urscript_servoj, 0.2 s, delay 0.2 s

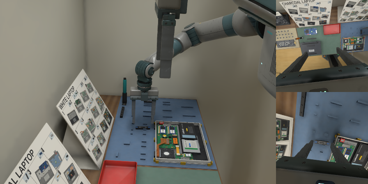R joints 53 60 -81 103 66 -71 -46, 512 -386 43, 0 0 -100, -100 -4 0, 77. L joints 118 43 -91 117 -64 96 -105, 486 193 513, 0 0 -100, 0 -100 0, 128. Torso joints 875. Base. Camera 550 908 736, -1 -92 -39, -100 -1 3
servoj([0.9172, 1.0399, -1.4150, 1.7986, 1.1493, -1.2464, -0.8061]) # right
rq_move(101) # right
servoj([2.0508, 0.7525, -1.5917, 2.0447, -1.1187, 1.6803, -1.8260]) # left
rq_move(0) # left
set_torso([0.875])
set_base([0.000, 0.000, 0.0000])

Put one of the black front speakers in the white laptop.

servoj([0.9036, 1.0305, -1.4192, 1.7842, 1.1334, -1.2305, -0.8050]) # right
servoj([2.0504, 0.7521, -1.5919, 2.0436, -1.1190, 1.6804, -1.8268]) # left
set_base([0.000, 0.000, 0.0004])
